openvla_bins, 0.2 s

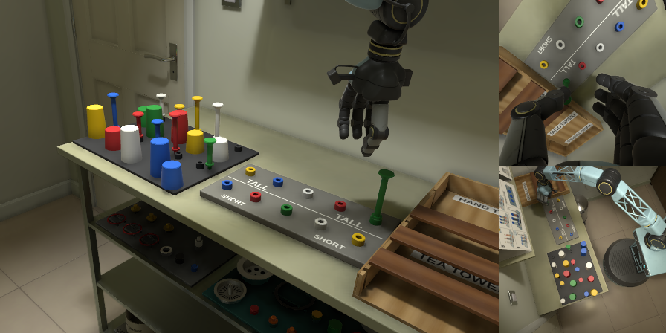R 241 -62 893, -6 82 56, -9 -57 82, 43, tips 0 -34 176, 30 32 178, 0 32 178, -30 32 178. Camera 540, 6 -90 -44

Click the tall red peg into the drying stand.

98 114 145 128 127 127 72 128 128 128 128 128 128 128 128 128 128 128 128
